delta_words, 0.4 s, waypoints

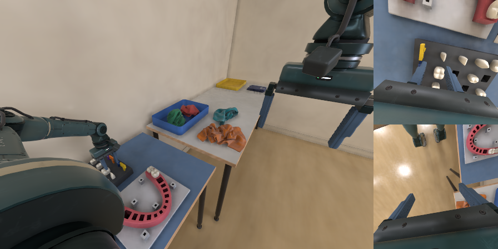R 219 153 230, 0 100 0, -82 0 58, 110. L -386 534 491, 2 100 -2, -56 -1 -83, 46. Base. Camera 646, 0 52 85, 100 0 0

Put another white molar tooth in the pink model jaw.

L left 48 away 4 tipaway 1 ccw 2 tipleft 2 B500500500
